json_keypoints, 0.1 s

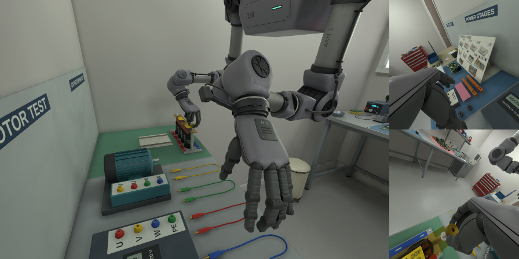R 213 -272 160, 0 0 -100, -50 86 0, 20, tips 14 30 124, 22 66 125, 5 64 124, -12 43 55, -28 40 50. L 356 349 275, 20 -1 -98, -9 -100 -1, 96, tips 15 12 123, 26 -105 124, 5 -106 125, -16 -106 122, -40 -102 103. Base. Camera 516 551 499, -33 -86 -39, -94 35 2
{"right": {"points": [212.6, -272.1, 279.6, 222.7, -289.6, 159.6, 202.7, -255.2, 159.5], "thumb": [14.2, 30.4, 123.7], "index": [22.2, 66.4, 125.2], "middle": [5.0, 64.1, 124.3], "ring": [-11.8, 42.6, 55.4], "little": [-27.8, 40.1, 50.3]}, "left": {"points": [332.5, 349.4, 392.8, 351.2, 290.9, 274.5, 361.6, 406.4, 275.9], "thumb": [15.0, 12.0, 123.1], "index": [25.9, -105.4, 124.4], "middle": [5.0, -106.2, 125.3], "ring": [-16.1, -106.3, 121.7], "little": [-39.7, -102.0, 103.2]}, "base": [0.0, 0.0, 0.000]}

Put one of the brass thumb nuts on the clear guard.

{"right": {"points": [212.1, -273.0, 276.6, 218.4, -284.0, 156.6, 205.9, -262.5, 156.6], "thumb": [18.4, 59.8, 111.5], "index": [20.8, 48.7, 119.4], "middle": [5.0, 50.0, 118.3], "ring": [-11.6, 42.2, 55.8], "little": [-27.4, 39.8, 50.5]}}
